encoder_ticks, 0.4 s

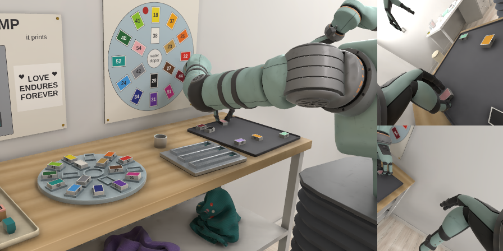R joints 85 91 -52 124 -130 90 -148, 506 -269 1009, 0 0 -100, 100 0 0, 81, tips 13 -10 103, 18 89 104, 3 90 105. L joints 79 24 -43 52 120 -92 -37, 615 17 826, 0 -4 -100, 12 99 -4, 26, tips 12 -20 105, 17 -58 106, 3 -59 105. Torso joints 166. Base. Camera -345 805 1199, 79 -53 -31, -55 -84 5
3010,3082,1459,3464,566,3077,367,81,13,-10,103,18,89,104,3,90,105,2952,2325,1555,2636,3416,1002,1625,26,12,-20,105,17,-58,106,3,-59,105,166,0,0,2048

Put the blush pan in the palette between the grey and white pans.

3010,3082,1459,3464,566,3076,367,81,13,-10,103,18,89,104,3,90,105,2948,2317,1555,2624,3414,1003,1611,2,12,-28,105,17,-48,106,3,-51,105,166,0,0,2048
